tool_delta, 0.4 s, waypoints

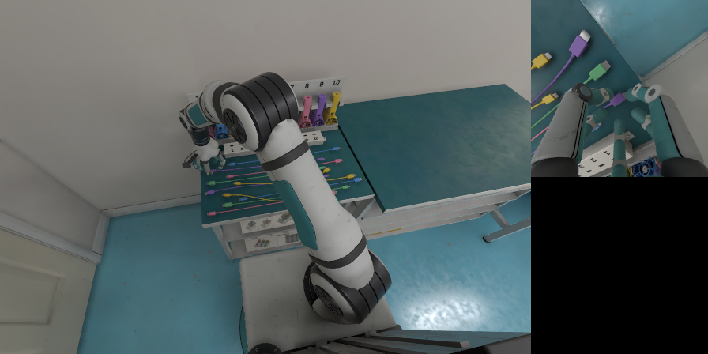R -221 718 540, 0 100 0, -13 0 99, 41, tips 0 -29 146, 27 -9 147, 17 22 146, -17 23 146, -27 -9 146. Base. Head -10 56. Camera 756, 0 83 56, 100 0 0

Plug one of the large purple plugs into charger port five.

R501500527500500500496t500503500i497502500m498498500r502498500l503501500 B500500500
